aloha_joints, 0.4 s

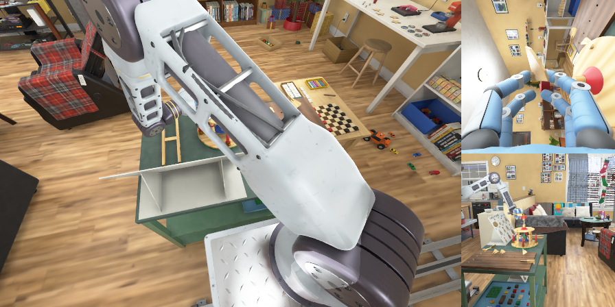R joints -36 57 100 -83 91 -24, 806 115 283, 49 -87 -3, -3 2 -100, 18, tips 19 -18 147, 18 16 146, -18 12 145, -18 -12 145. Torso joints 504. Base. Camera 230 174 703, 55 -13 -82, -22 -98 0
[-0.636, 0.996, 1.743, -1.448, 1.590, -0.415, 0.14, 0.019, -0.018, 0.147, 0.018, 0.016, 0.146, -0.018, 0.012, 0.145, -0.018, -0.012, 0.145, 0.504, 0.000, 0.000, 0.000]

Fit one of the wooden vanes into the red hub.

[-0.636, 0.997, 1.743, -1.448, 1.590, -0.414, 0.17, 0.019, -0.020, 0.147, 0.018, 0.018, 0.147, -0.018, 0.014, 0.145, -0.018, -0.014, 0.145, 0.504, 0.000, 0.000, 0.000]
